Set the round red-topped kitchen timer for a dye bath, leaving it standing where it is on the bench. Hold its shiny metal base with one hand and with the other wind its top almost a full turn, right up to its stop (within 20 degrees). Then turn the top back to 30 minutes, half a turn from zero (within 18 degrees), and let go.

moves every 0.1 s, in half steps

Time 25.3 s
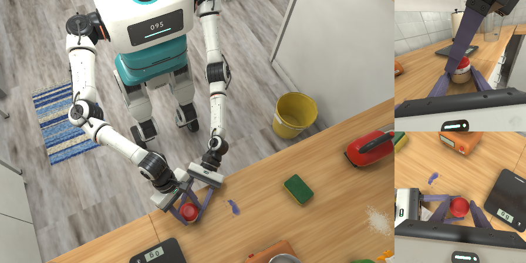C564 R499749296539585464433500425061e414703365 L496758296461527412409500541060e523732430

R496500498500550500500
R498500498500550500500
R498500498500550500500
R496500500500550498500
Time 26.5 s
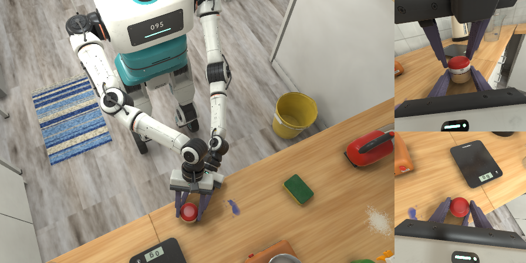C564 R496749295492585447401499514061e440697373 L496758296461527412409500541060e523732430

R504500504500512498500
hold
R504500502
hold
hold
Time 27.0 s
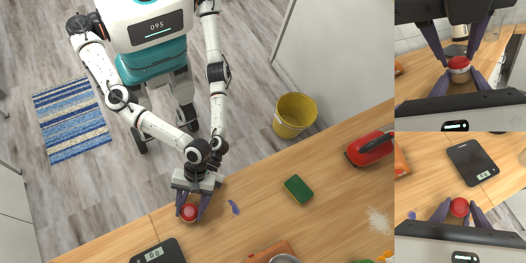C564 R496749295489584447402499519061e443696375 L496758296461527412409500541060e523732430

R506500502502486498500
R508500503502470498500
R508500503502456498500
R508502505502448498500
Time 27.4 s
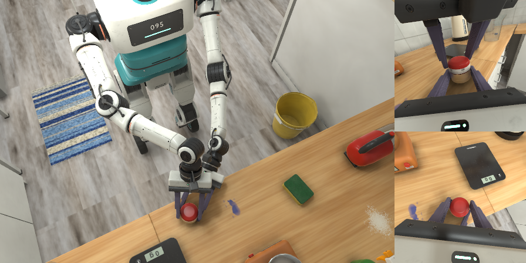C564 R497749295500584446400499500061e433699370 L496758296461527412409500541060e523732430

R508502505502446500500
R508502505502444500500
R508502505502444500500
R506502506502446500500
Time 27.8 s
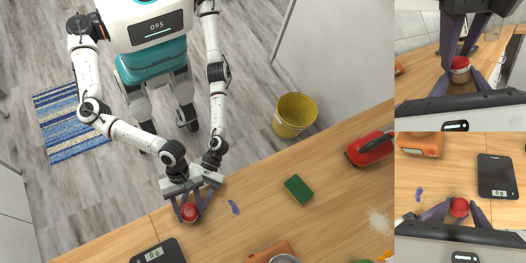C564 R498749295522584451409499459061e419702366 L496758296461527412409500541060e523732430

R506502506502446500500
R506502506502444500500
R506502506504444500500
R504502506504446500500
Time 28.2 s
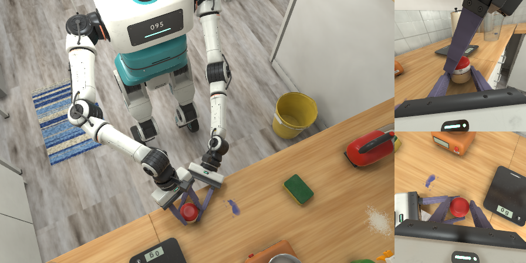C564 R500749296540585464434499425061e414702365 L496758296461528412409500541060e523731430

R504502506502446500500
R502502506502448500500
R502502506502456502500
R500502506502466502500
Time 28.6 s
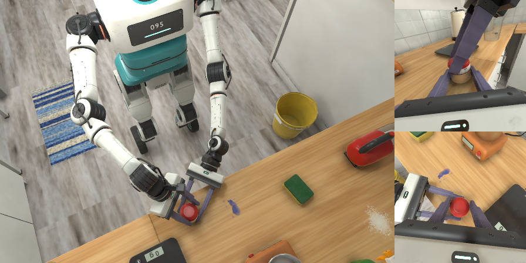C564 R500749297550585482468499405061e417700366 L496758296461528412409500541060e523731430

R500502504502480500500
hold
hold
hold
